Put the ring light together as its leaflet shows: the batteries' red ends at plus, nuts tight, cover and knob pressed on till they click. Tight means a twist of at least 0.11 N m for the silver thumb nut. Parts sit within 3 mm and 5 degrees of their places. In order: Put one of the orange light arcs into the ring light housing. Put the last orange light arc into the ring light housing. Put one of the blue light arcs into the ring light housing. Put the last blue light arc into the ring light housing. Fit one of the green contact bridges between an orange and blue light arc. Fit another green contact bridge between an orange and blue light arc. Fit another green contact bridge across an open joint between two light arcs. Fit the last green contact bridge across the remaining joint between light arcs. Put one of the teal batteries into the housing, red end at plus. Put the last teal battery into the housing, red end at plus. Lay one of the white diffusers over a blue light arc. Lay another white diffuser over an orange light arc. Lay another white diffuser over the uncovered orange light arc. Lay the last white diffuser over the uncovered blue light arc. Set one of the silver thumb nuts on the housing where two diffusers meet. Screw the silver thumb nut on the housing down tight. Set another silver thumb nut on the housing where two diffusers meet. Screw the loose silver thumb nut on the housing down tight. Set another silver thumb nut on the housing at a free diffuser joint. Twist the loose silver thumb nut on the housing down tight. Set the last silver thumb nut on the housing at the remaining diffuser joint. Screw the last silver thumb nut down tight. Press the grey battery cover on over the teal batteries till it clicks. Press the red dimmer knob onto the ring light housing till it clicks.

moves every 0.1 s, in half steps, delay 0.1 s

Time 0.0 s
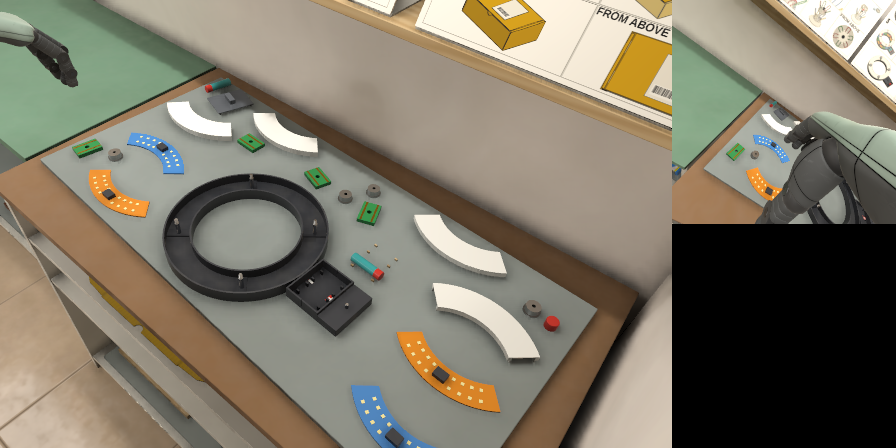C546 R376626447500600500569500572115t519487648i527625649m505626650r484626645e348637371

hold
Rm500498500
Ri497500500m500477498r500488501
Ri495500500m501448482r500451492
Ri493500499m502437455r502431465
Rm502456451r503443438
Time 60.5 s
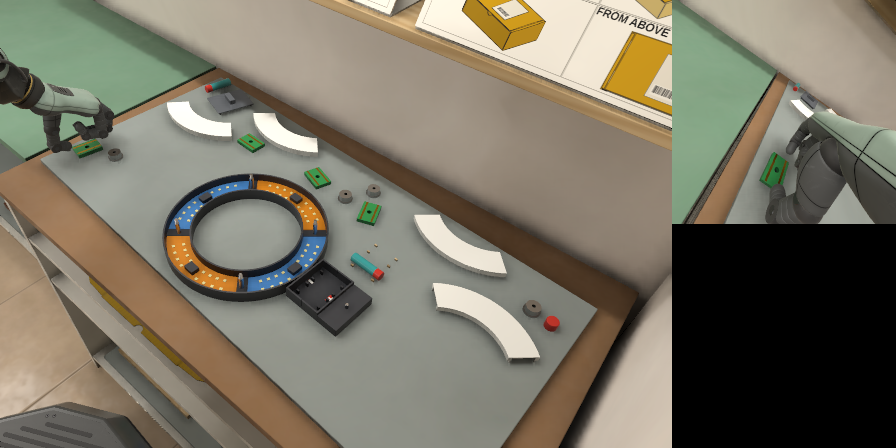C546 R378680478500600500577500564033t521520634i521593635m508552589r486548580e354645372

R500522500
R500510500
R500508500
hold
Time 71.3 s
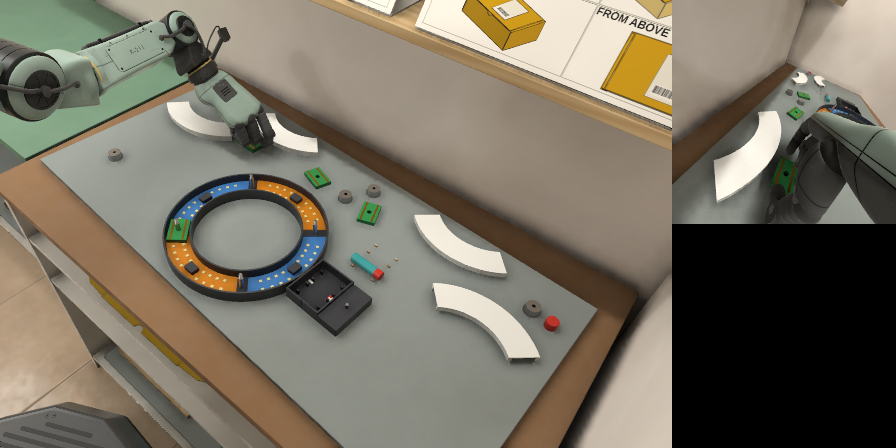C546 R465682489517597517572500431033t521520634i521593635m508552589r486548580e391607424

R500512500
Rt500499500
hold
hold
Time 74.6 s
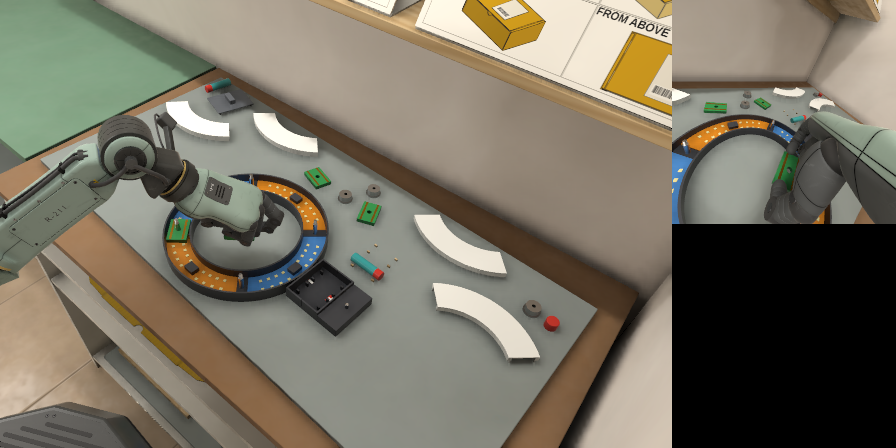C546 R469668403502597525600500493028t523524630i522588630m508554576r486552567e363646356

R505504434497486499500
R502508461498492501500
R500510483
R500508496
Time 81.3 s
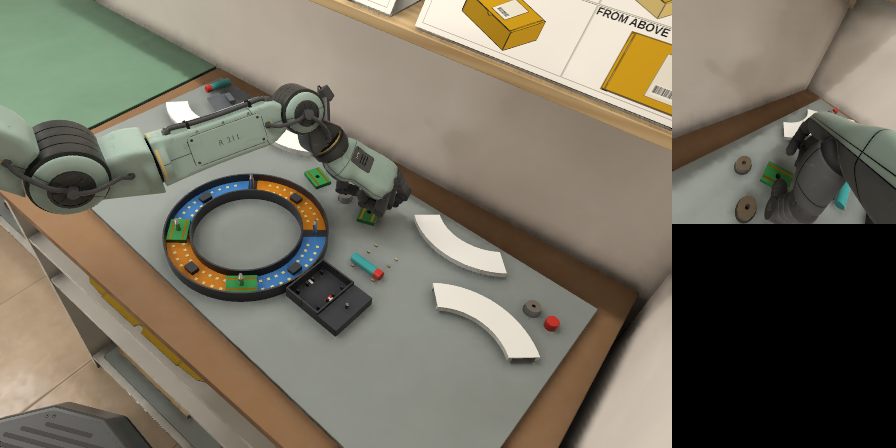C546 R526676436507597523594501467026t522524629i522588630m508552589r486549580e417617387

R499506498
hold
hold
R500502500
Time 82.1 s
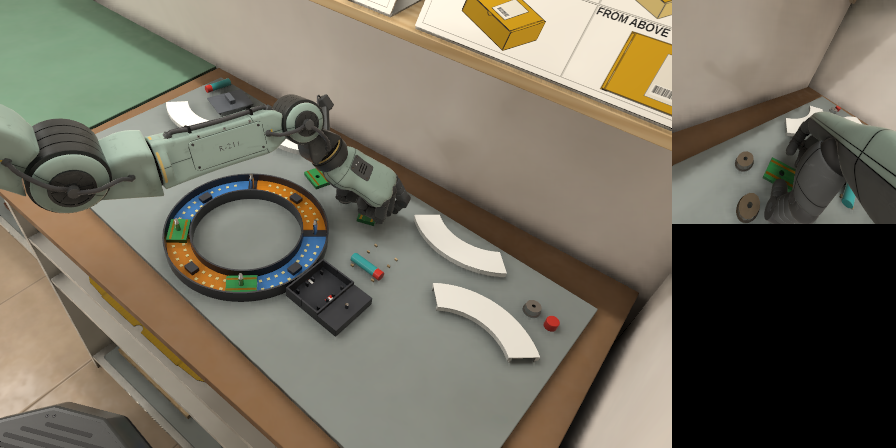C546 R526679435508597523594501467026t522524629i522588630m508552589r486549580e417617387

R498522501
R500512500
hold
hold
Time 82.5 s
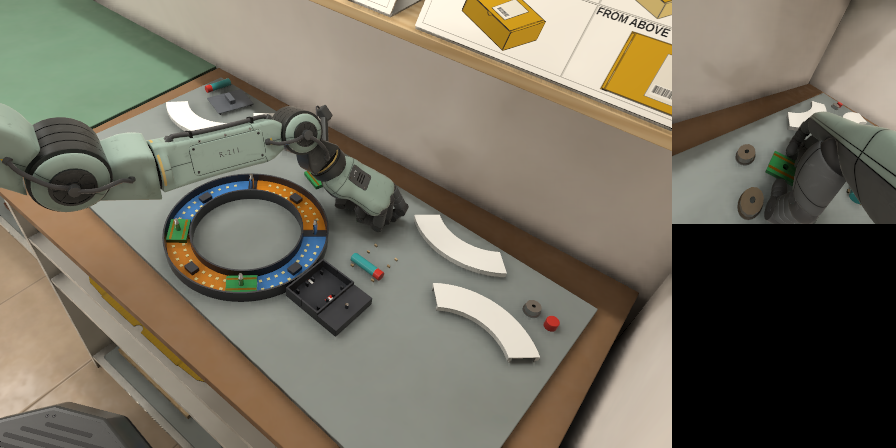C546 R526684435508597523594500466026t522524629i522588630m508552589r486549580e417616387

hold
Rt500503500i500496500
Rt500505500i501495500
Ri501495500
Rt500503500i501495500
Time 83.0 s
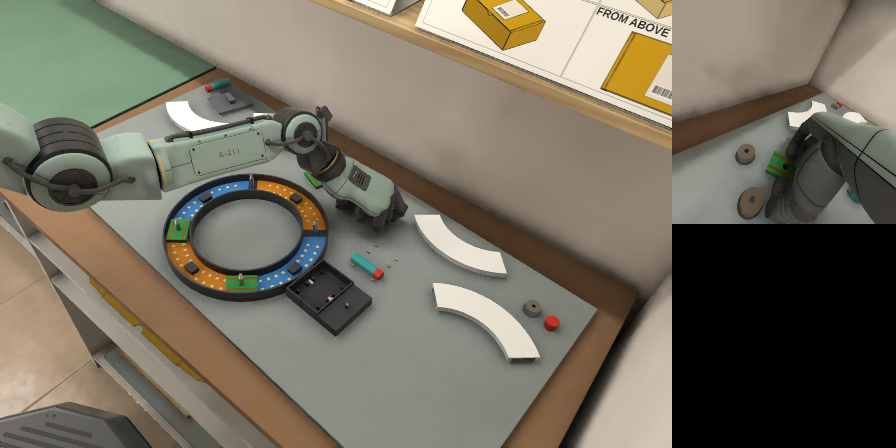C546 R526684435509597523594500466021t522528629i523584630m508552589r486549580e417616387

Rt500502500i500495500
Rt500502500i500498500
Rt500501499i500498499r500500499
Rt500504498i501495497m500500497r500500497
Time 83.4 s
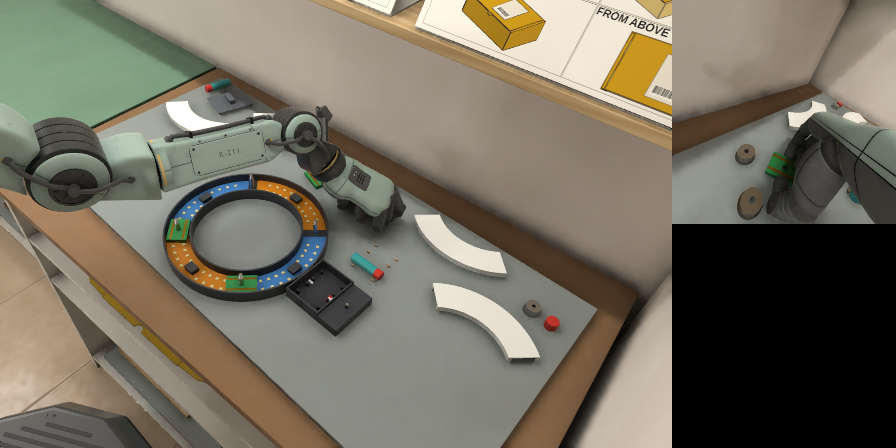C546 R526684435509597523594500466017t522530629i523581631m508552589r486549579e417616387

Rt501507497i502492496m500500496r500500496
Rm500500496
R500496500t500508498i501490497m500500496r500500497
R500486500m500500496r500500497
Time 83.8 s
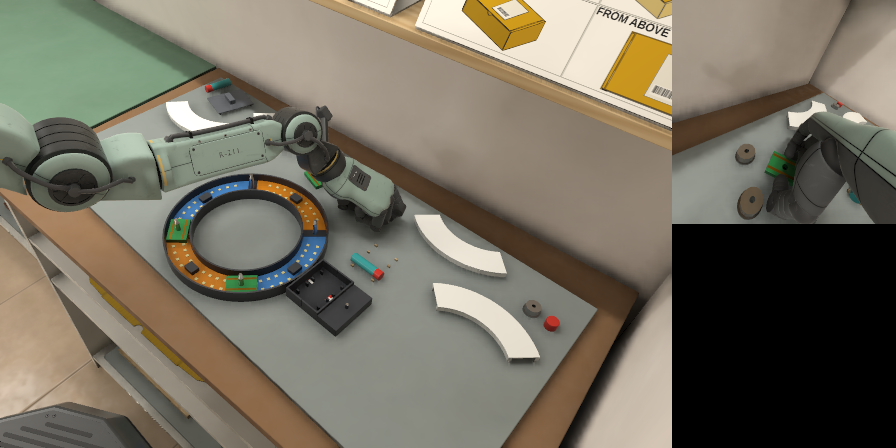C546 R526684435509597523594500466016t523531629i523580630m508552584r487549575e417616387

R498474501m500500496r500500497
R497462499500504500500m500500496r500501497
R496466495500510500500
R495482493500520500500m500500497r500501497
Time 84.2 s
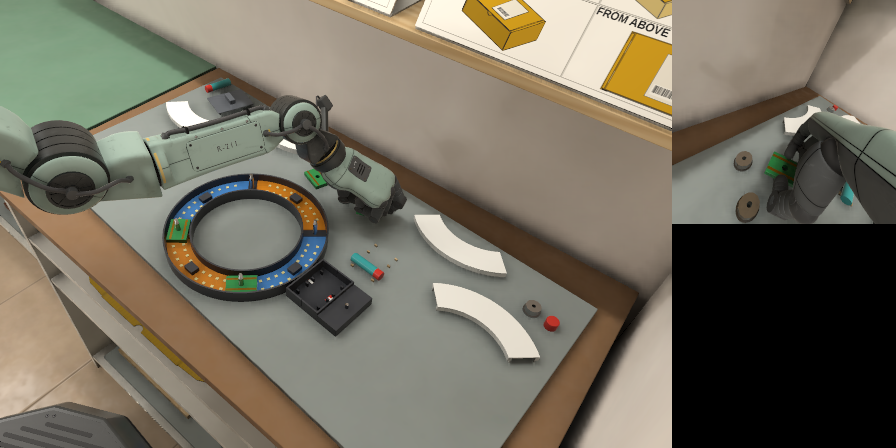C546 R526678435509597523593499464016t522530629i523580631m508552579r486549572e416617387

R494494489501530502500
R492496486500536500500m500501498r500501497
R490500485498536501500
R489502489498530501500
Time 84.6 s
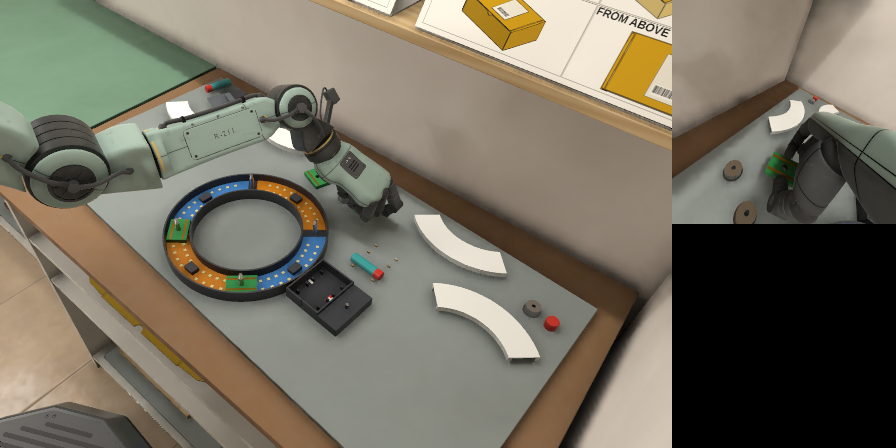C546 R525676432514597520582500443016t522530629i523580631m508553577r486550568e415617389

R495508491498522501500
R498520494498514501500
R499528498500508500500
R497532499
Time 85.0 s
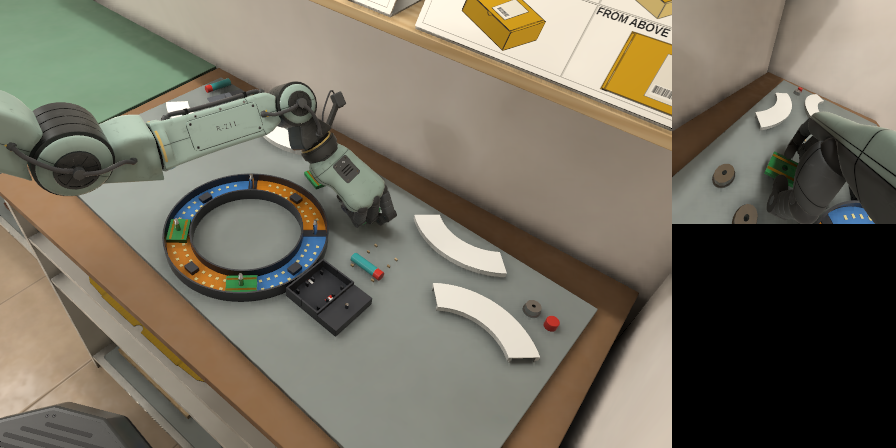C546 R524680430517597518572500431017t522530629i523580631m508553576r486551568e417613393

R498526501
R500514500
R500506500
hold
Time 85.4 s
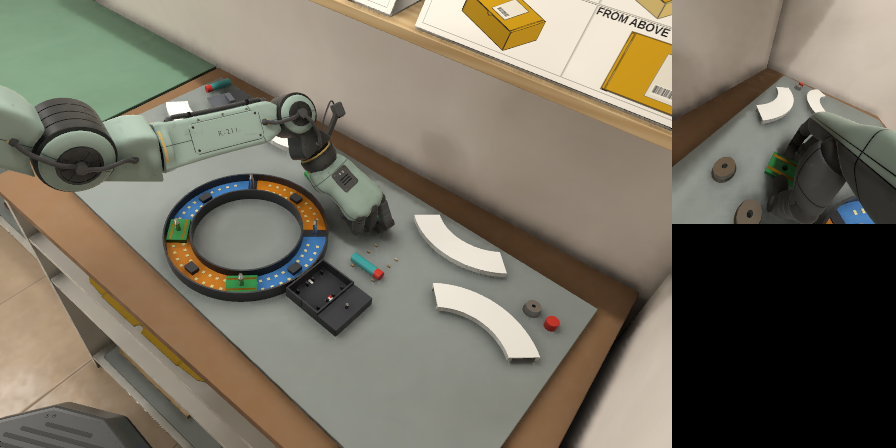C546 R524684430517597518572500431017t522531629i523580631m508553576r486551568e418613393

hold
Rt500504498i501495498
Rt500500501i500499500
Rt500499500i500501500
hold
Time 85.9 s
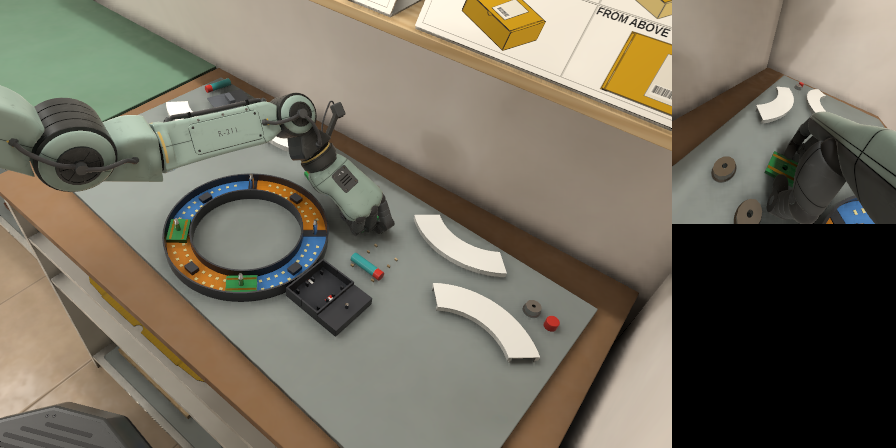C546 R524684430517597518572500431017t523530629i523581631m508553576r486551568e418613393

Rt500498500i500501500
Rt500498500i500501500
Rt499494500i499505500m500500501r500500501
Rt499491501i499510499m500499506r500498506
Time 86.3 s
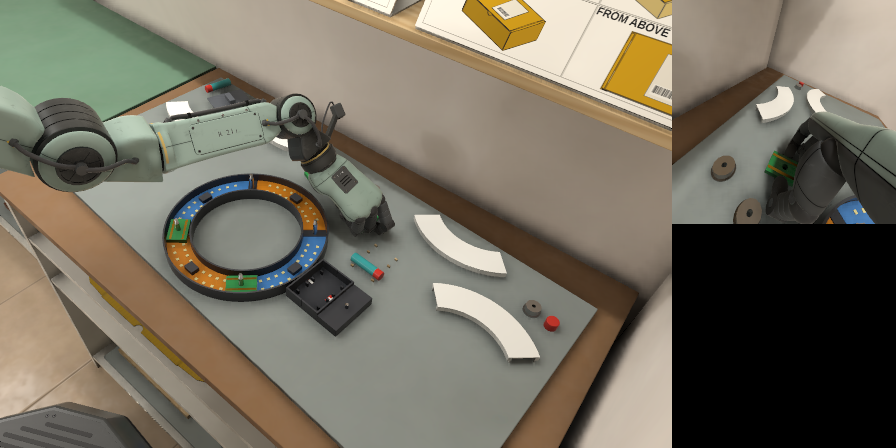C546 R523684430517597517572500431022t522527629i523583631m508553577r486551568e418613393

Rt496491506i498511504m500500507r500499506
Rt499494505i499506504m500500507r500499507
Rt499495505m500500507r500499506
Rt499494504i500500501r500499505
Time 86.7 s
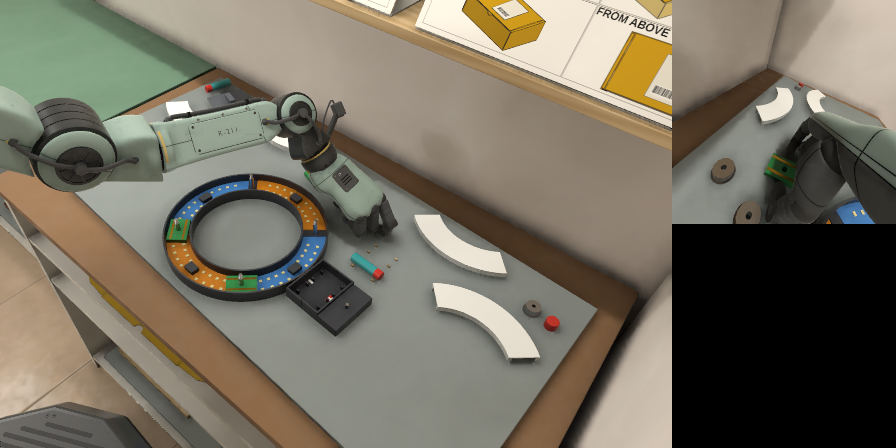C546 R524683430517597518572500431031t521522633i521593634m508552586r487549577e418613393

R498504501m500500503
R496496501t498493503
R497484503498498501500t497492503m500500501r500500501
R499470503498492501500t497494502
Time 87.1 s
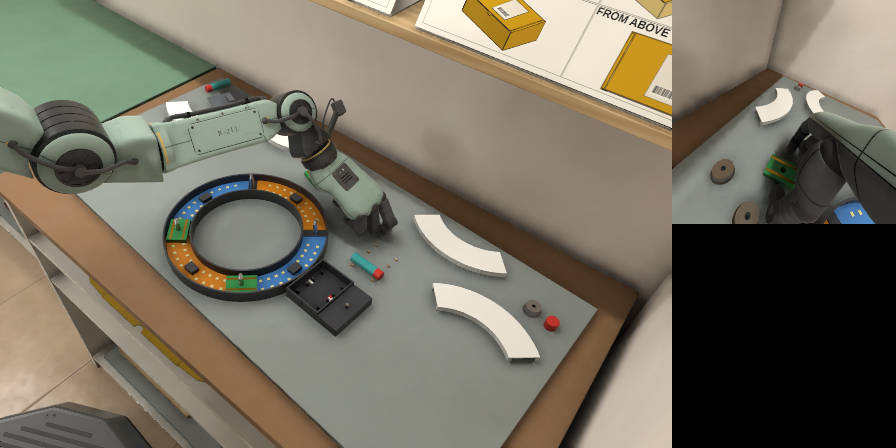C546 R523682430516597518572500431036t519518636i521593635m508552589r487548579e417613393

R502468499498482501500t501501498
R503482497496470501500t503504497
R503494497495458504500t503505497
R504498500493452505500
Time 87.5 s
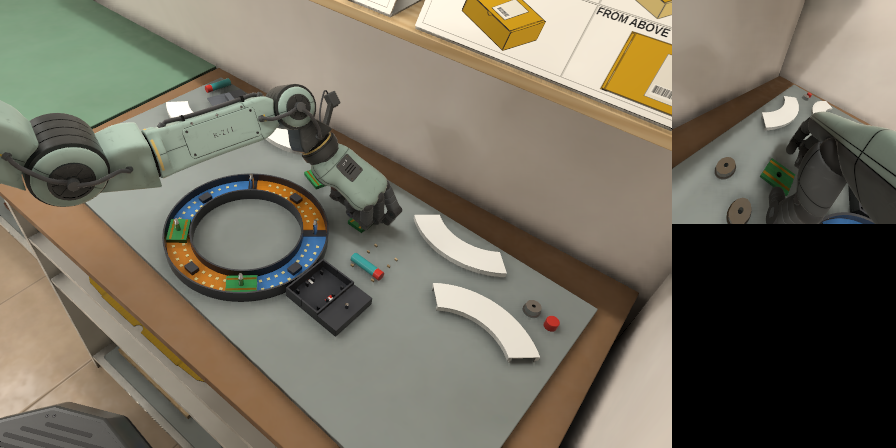C546 R524677430510598518586500449035t520519634i521593635m508552589r487548580e415618388

R504500500493448503500
R504498499494446502500
R502500499494446502500
R502500499494448500500
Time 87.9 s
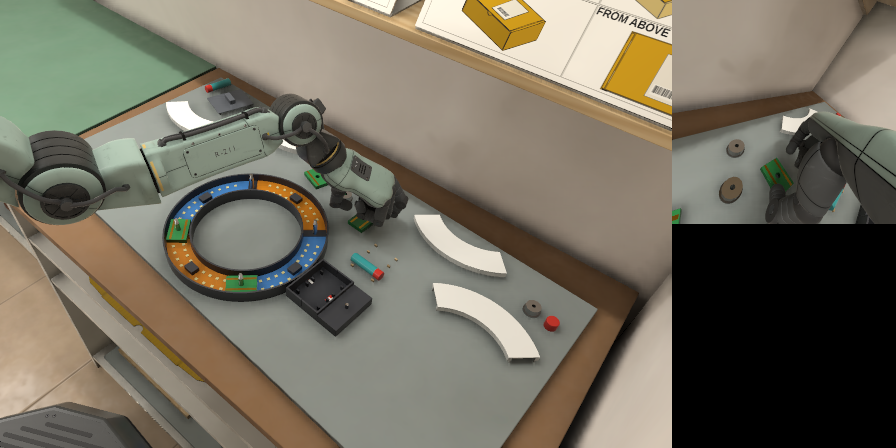C546 R524677430501599514599500488033t521520634i521593635m508552589r487548580e415620383

R502500499493448498500
R503500501493448498500
R503498501493448498500
R502498499493446498500
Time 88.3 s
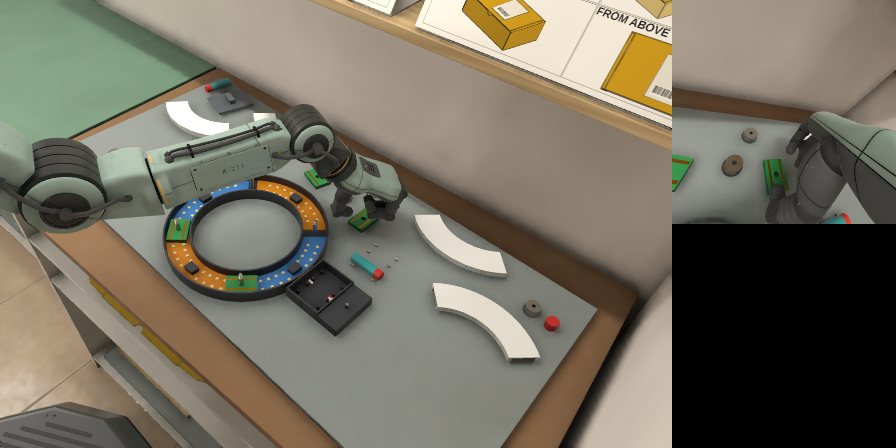C546 R524677430498600507596500528033t521520634i521593635m508552589r487548580e418619379

R502500499493448498500
R500500500495448498500
R500500500495454498500
R500498500497464497500
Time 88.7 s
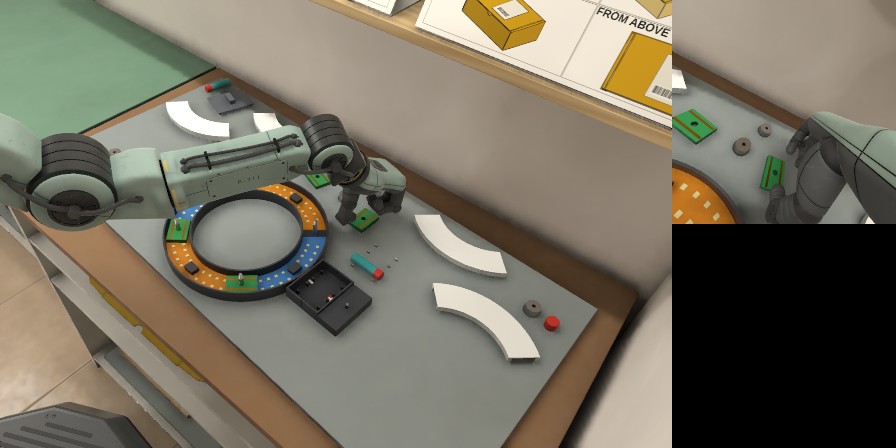C546 R525677430499600501578500563033t521520634i521593635m508552589r487548580e424614377

R500498500499474498500
R499500498499486498500
R499500498500494500500
hold
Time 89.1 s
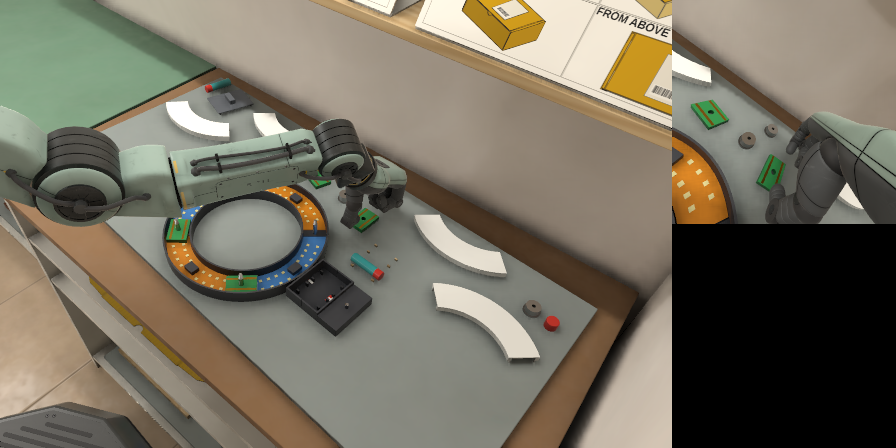C546 R525677429500600500569500573033t521520634i521593635m508552589r487548580e426612377

hold
hold
R498508501
R496518501
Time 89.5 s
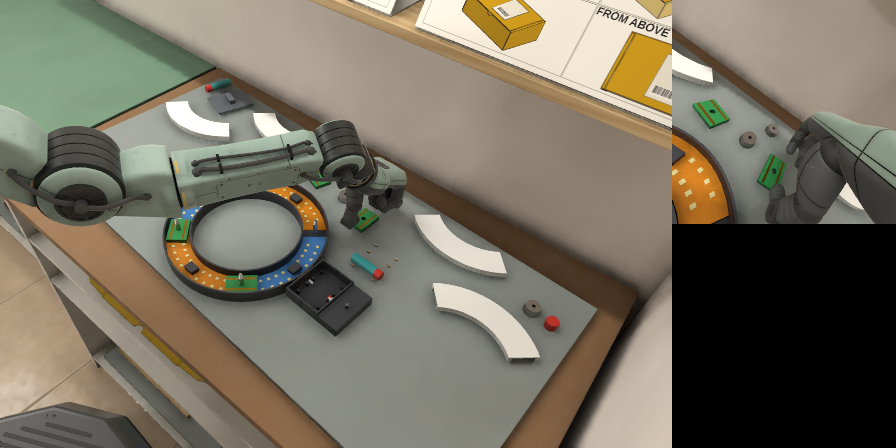C546 R525678429500600500569500573033t521520634i521593635m508552589r487548580e426612377

R498526501
R498530501
R498522501
R500510500
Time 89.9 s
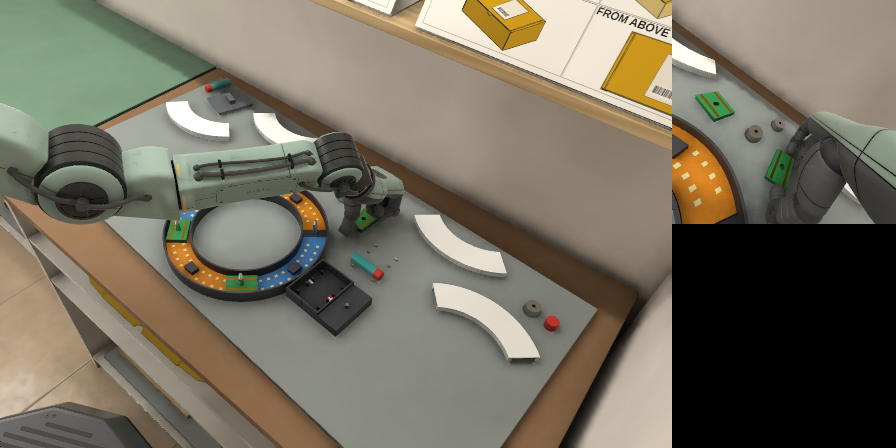C546 R524683430500600500569500573033t521520634i521593635m508552589r487548580e427611377

R499508498
hold
Rt499499500
hold
Rt499499501i499499501
Rt499500501
R499506498498498501500t500502497i500498497
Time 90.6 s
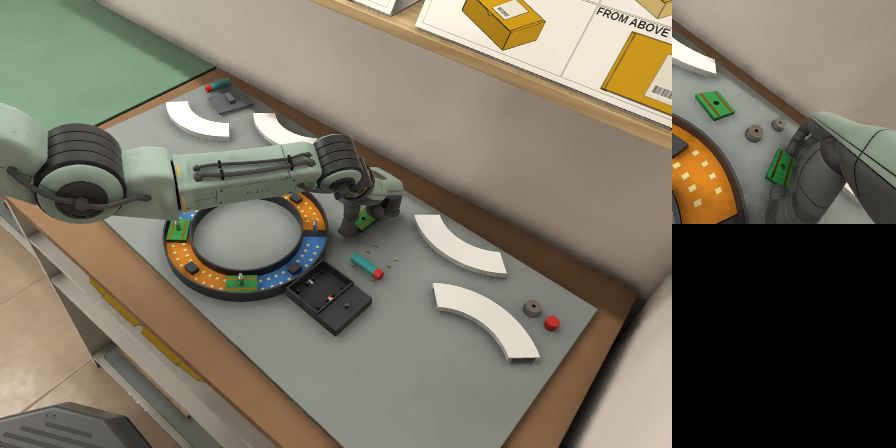C546 R524683430500600501569499573034t521519634i521592635m508552589r487548580e427611377

R499508498t501506495i501496495
Ri501495496
Rt500501500i500499500
Rt499501502i500496500m500500499r500500499
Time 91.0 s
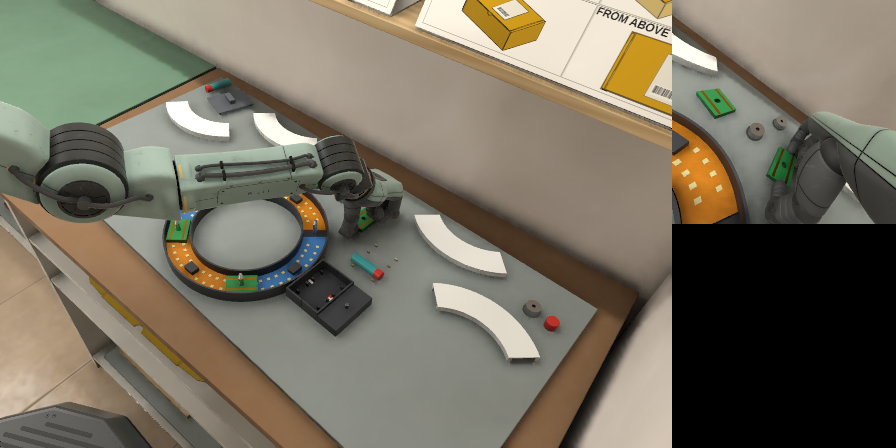C546 R524684429500600500568500573029t522523630i522591631m508552589r487548580e427611377

Rt500505501i501493499m500500496r500500496
R500498500t500509499i501490498
R500492500i501492498m500500496r500500496
R498480501i501492497m500500496r500500497
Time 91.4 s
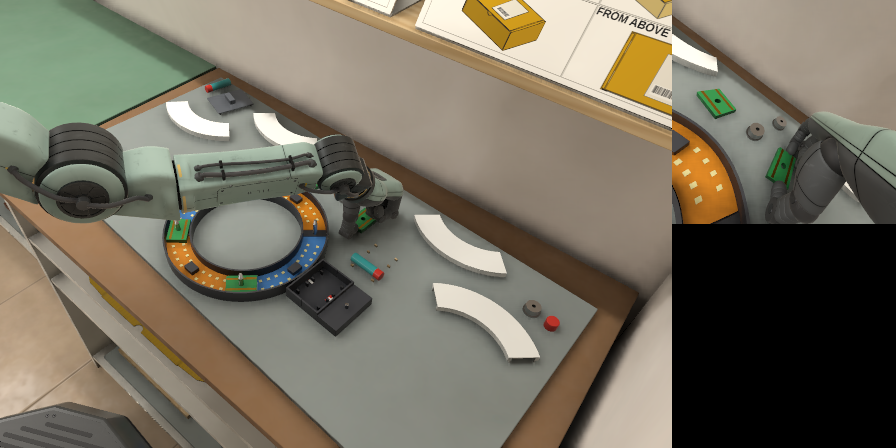C546 R524683429500600500568500573028t521523631i522589631m508552585r487548576e427611377

R491456505500504500500t501508498m500500496r500500497
R482436509500508500500m500500496r500501497
R464446512500514500500t501509498m500500496r500501497
R447464518500520500500
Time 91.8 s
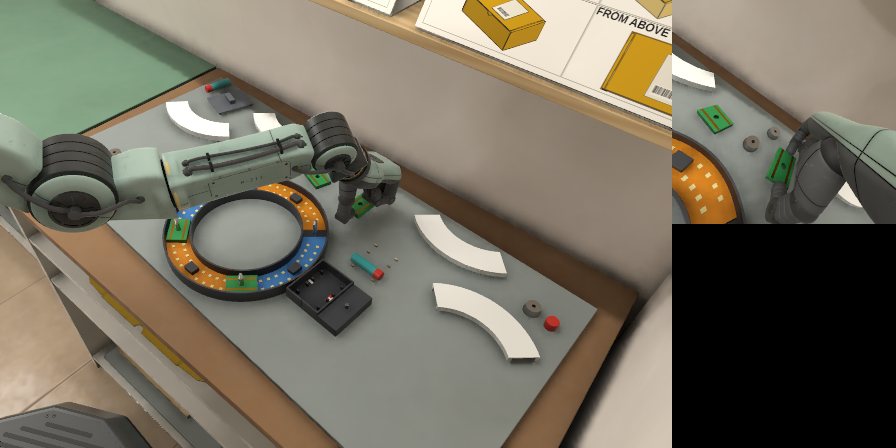C546 R520672431500600500573500569028t521523631i522588631m508553580r487549572e420618377

R436474522500526500500i501493498m500500497r500501497
R421484530499532503500
R405496536499538503500m500501498r500501498
R395502538498542501500
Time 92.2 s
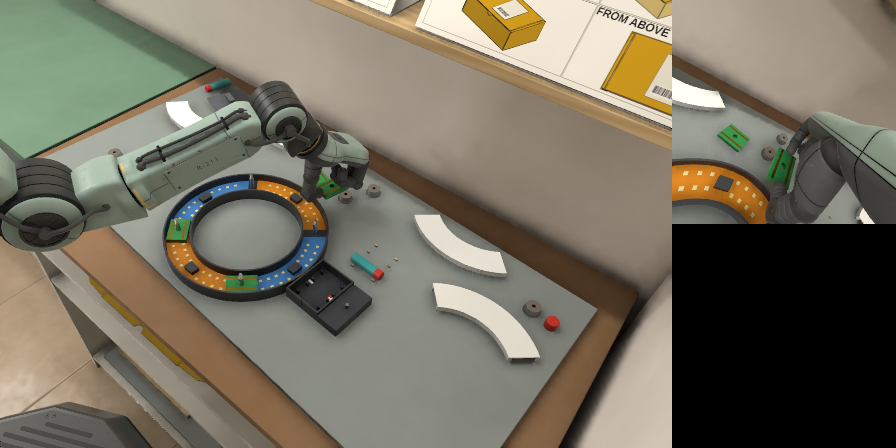C546 R503668437500600500587500549028t521523631i522588631m508553577r486550569e404629379

R389502540498544501500r500502499
R389502540501544502500
R393502539501542502500
R410502534498536501500
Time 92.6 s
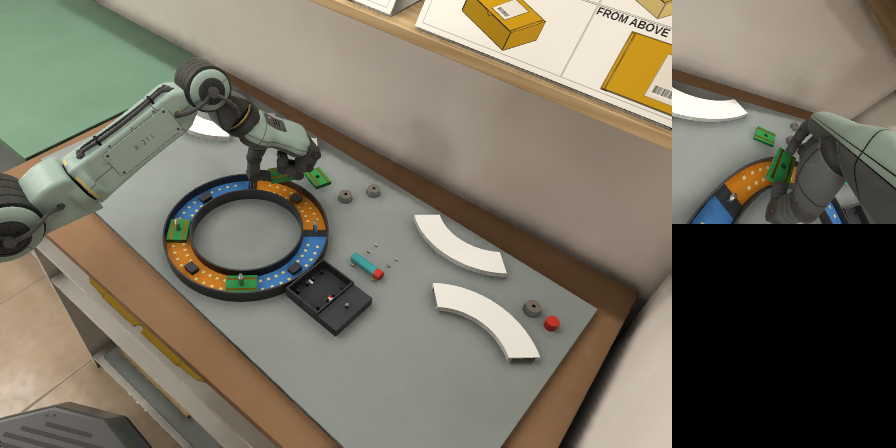C546 R478669446501600501598499518028t521523631i522588631m508554576r486552568e387637381

R433504526498526501500
R457508516499516503500
R479512508499508503500
R493510503
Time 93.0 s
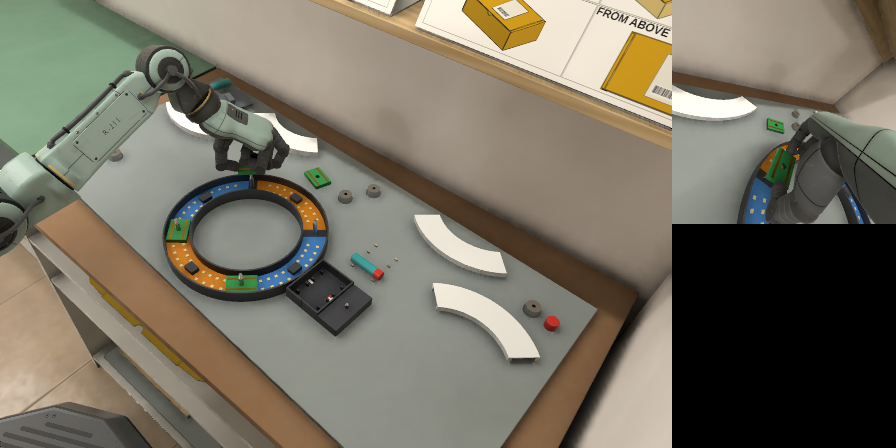C546 R468670449501600500600499504028t521523631i522588631m508554576r486552568e382638383

R498506501499500503500
R500502500
hold
hold
hold
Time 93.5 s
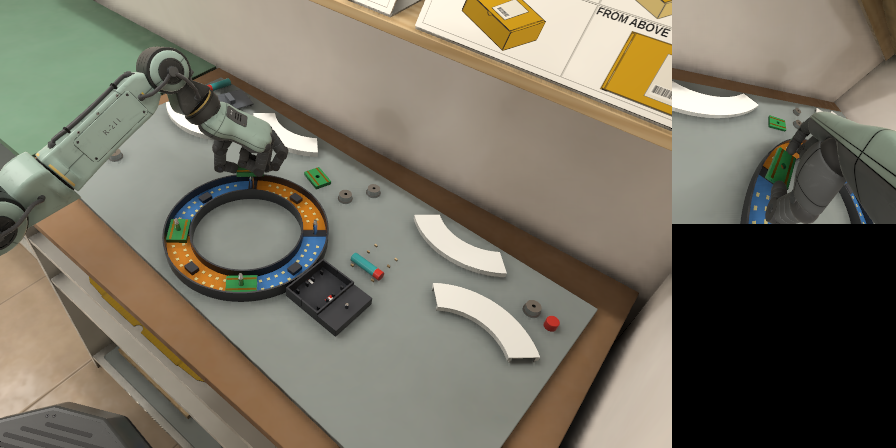C546 R468671449500600500600500504028t521523631i522588631m508554576r486552568e382638383

hold
R500506500501502504500
R502512499502504506500t502509497i501493499
R502514499501502504500
R500518500
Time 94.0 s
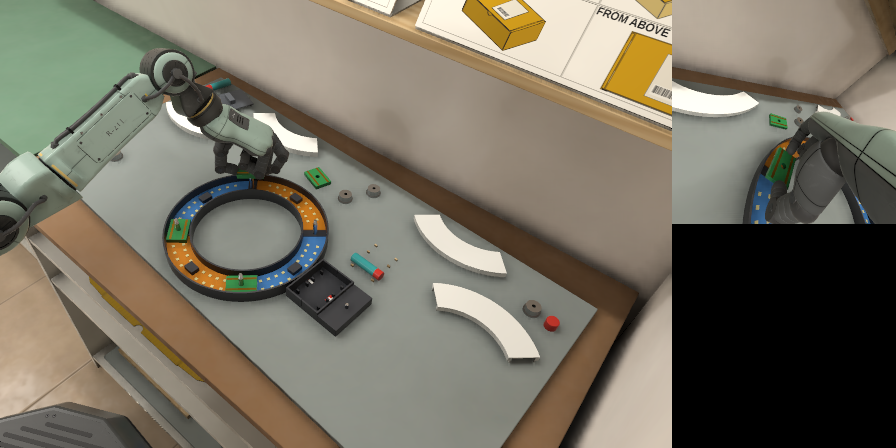C546 R468673450497600501600503502028t522524631i522589631m508554576r486552568e383637383

R500524500
R500530500
R499532498
R499536498
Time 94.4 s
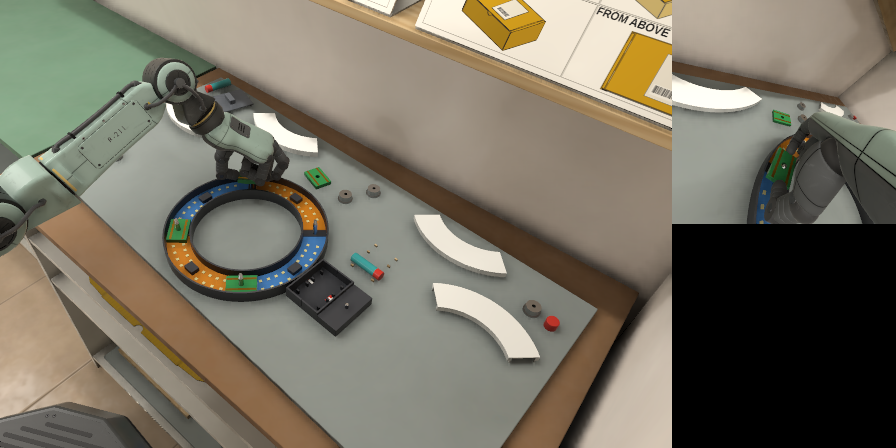C546 R468679449497600501600503502028t522524630i522589632m508554576r486552568e382638382

R501520502
R500508500
hold
hold
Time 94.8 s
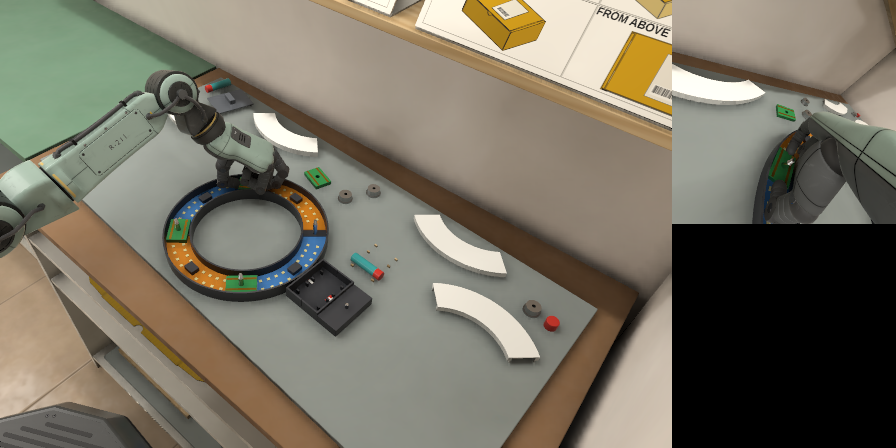C546 R468682449497600501600503502028t522524630i522589632m508554576r486552568e381638382

hold
Rt500504499i500496499
R500498500t500501500i500500501
Rt500500501
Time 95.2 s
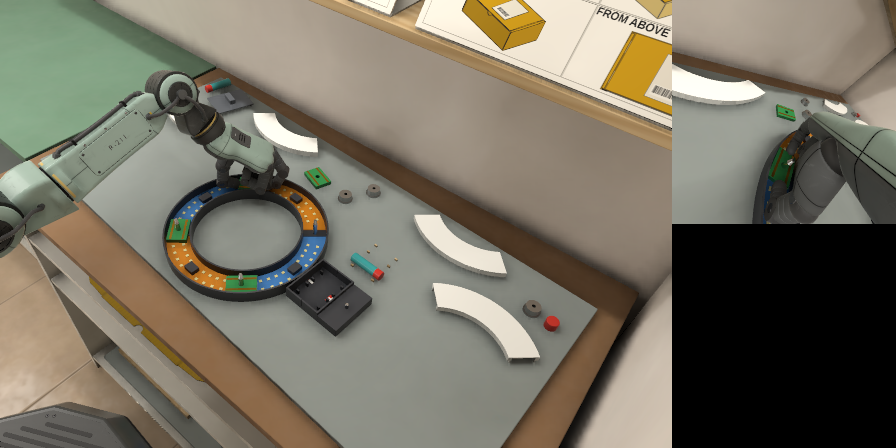C546 R468682449497600501600503502029t522523630i522590632m508554576r486552568e381638382

R500498500t499500502i500501502
R500498500t499500503i500501503
R500496500t499500502
R500490500t499500501i499500502
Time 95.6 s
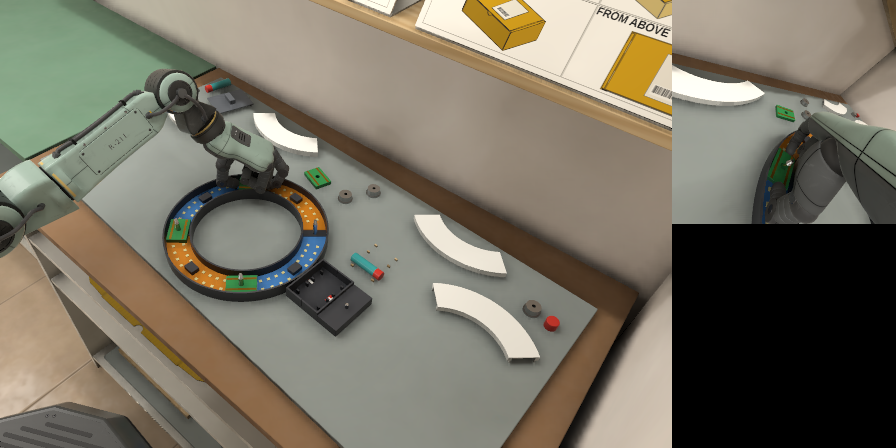C546 R468681449497600501600503502031t521522633i522591634m508554576r486552568e381638382

R500480500t499500501i499500501
R503460501500502500500t500499501m500499503r500499503
R505446502501506502500i500501499m500500507r500498506
R517454506504514500500t501499500m500500507r500499506
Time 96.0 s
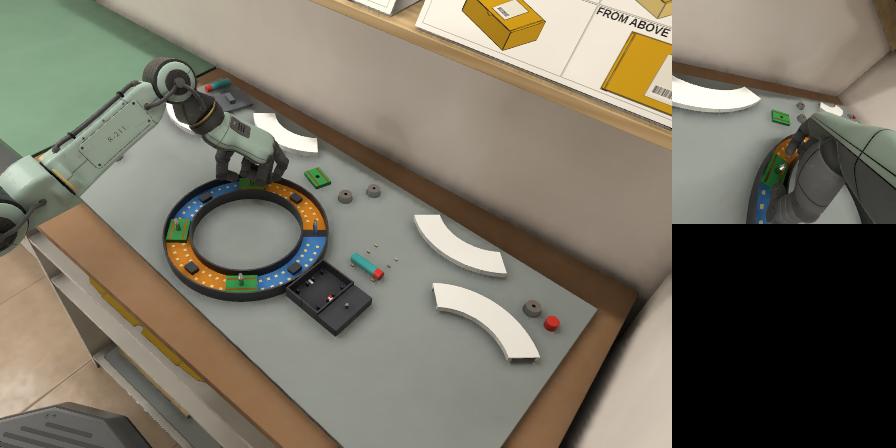C546 R469673450497600502600503500031t521521634i521591635m508553580r487551571e383637384

R529476508506524498500i500501500m500500507r500499506
R539490513506536498500t500499499i500501500m500499506r500499505
R545498517507542497500m500499505r500498505
R549500518509544496500m500500503
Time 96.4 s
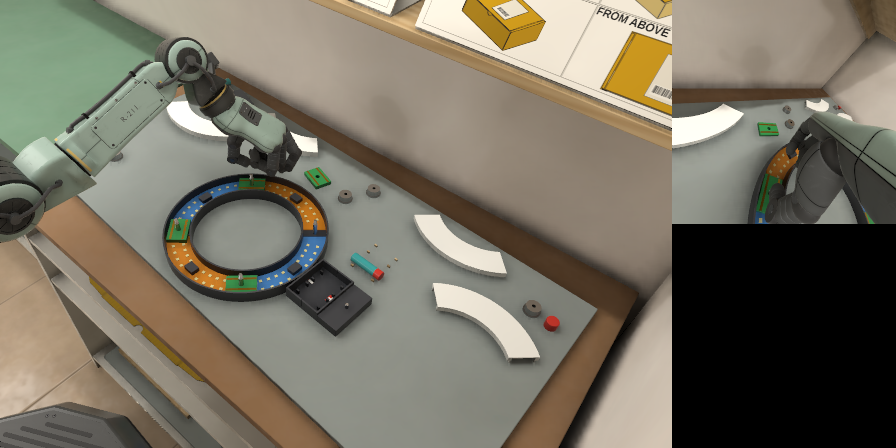C546 R477670453499600507597502475033t521520634i521592635m508552588r487549578e389632391

R549500516509546495500
R546498515508544493500
R544498515508542493500
R537498514506536493500
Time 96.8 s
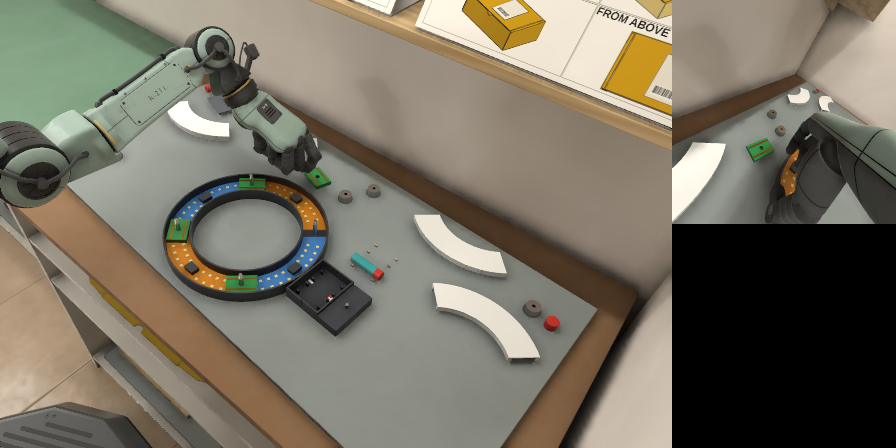C546 R488670456507599513583502444033t521520633i521592635m508552589r487548580e398623400

R528498511502528495500
R517500506501516497500
R508500503502508499500
R503500501
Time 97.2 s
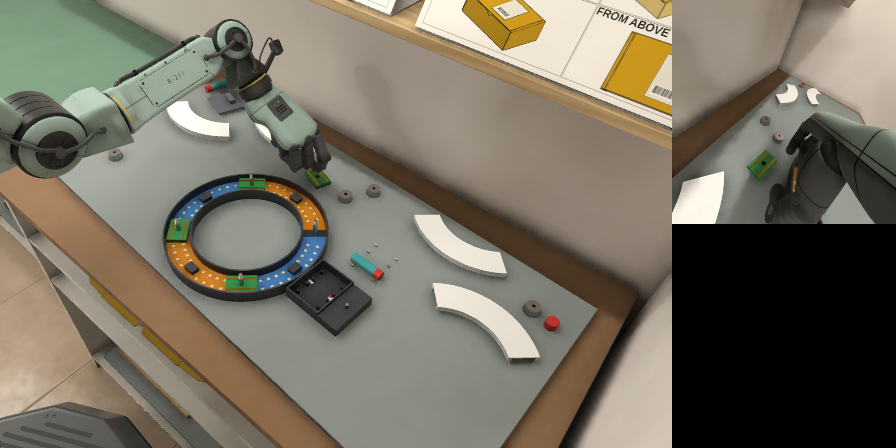C546 R493670458511598514573501432033t521520633i521592635m508552589r487548580e402617405

hold
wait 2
R500498500
hold
Re500512500
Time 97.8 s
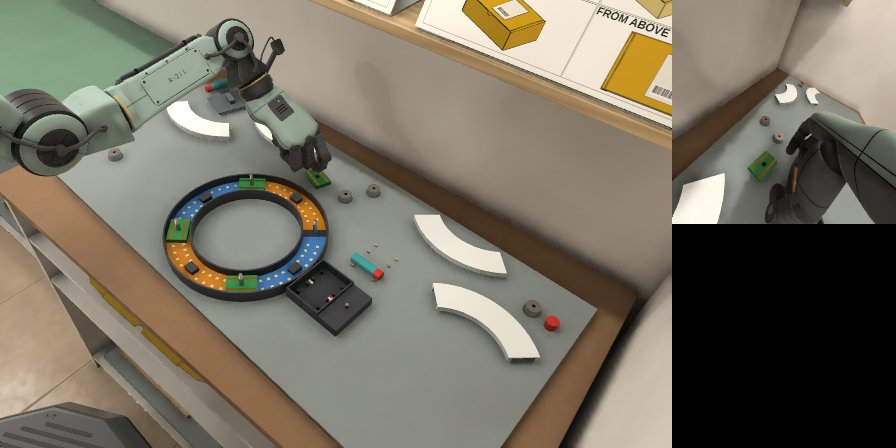C546 R493669458511598514573501432033t521520633i521592635m508552589r487548580e402617405

Re500522500
Re501526502
Re501526502
R500498500e501528504
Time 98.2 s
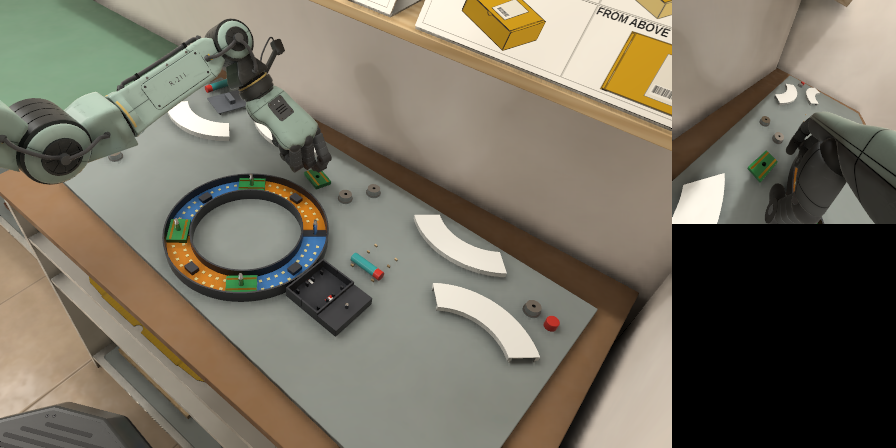C546 R493669458511598514573501432033t521520633i521592635m508552589r487548580e403622405

Re501530504
Re504532505
Re504534505
Re504534505
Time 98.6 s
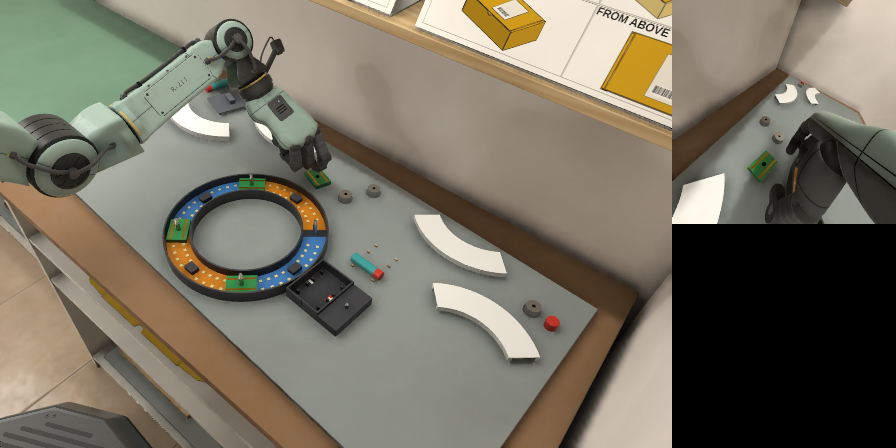C546 R493670458511598514573501432033t521520633i521592635m508552589r487548580e403630406

Re505532507
Re505532507
Re505532507
Re505530507
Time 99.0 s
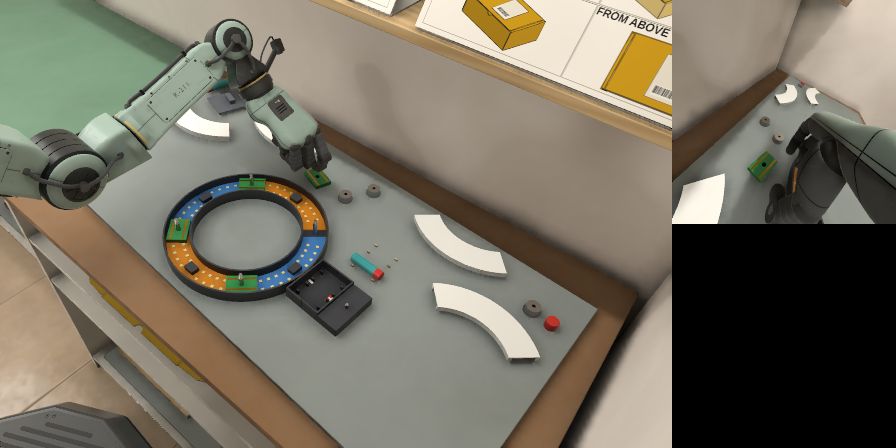C546 R493669458511598514573501432033t521520633i521592635m508552589r487548580e404637407

Re505526507
R500500500e505522507
Re504520505
Re504518505
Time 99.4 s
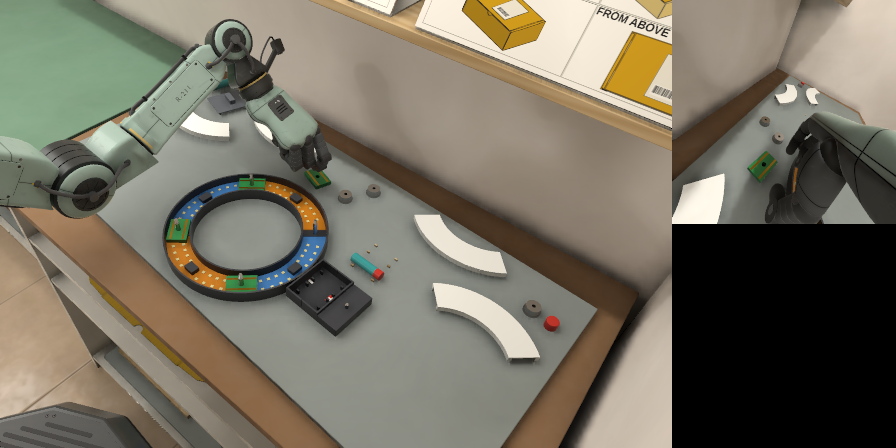C546 R493669458511598514573501432033t521520633i521592635m508552589r487548580e405642408

R500502500
Re501508502
hold
hold
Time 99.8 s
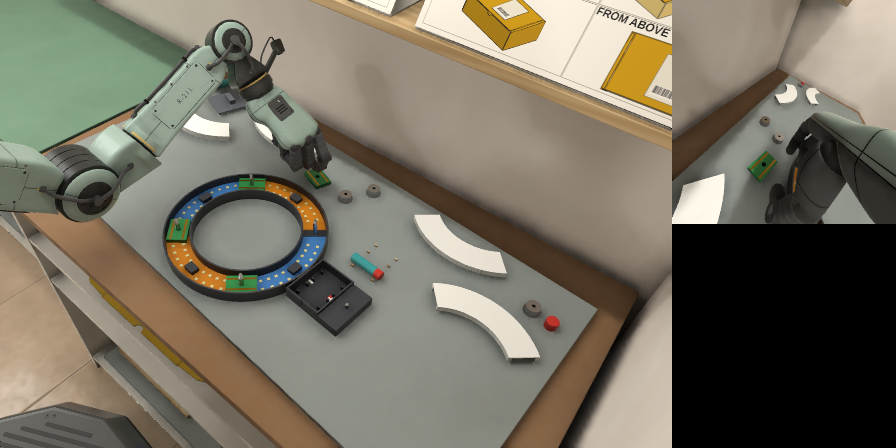C546 R493670458511598514573501432033t521520633i521592635m508552589r487548580e406645409

hold
hold
R503498503499504498500
R510496505501510497500
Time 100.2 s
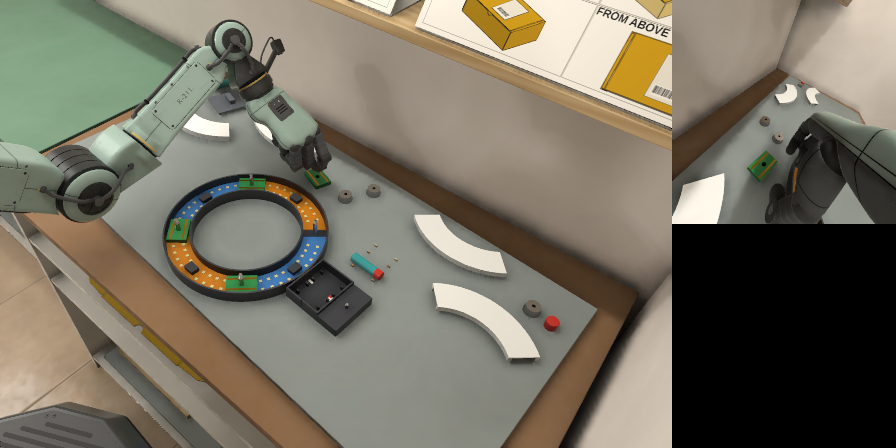C546 R493669458512598513573501431033t521520633i521592635m508552589r487548580e406644410

R523496509503520497500
R532502511504530494500
R535514513503532492500
R530526512502528495500
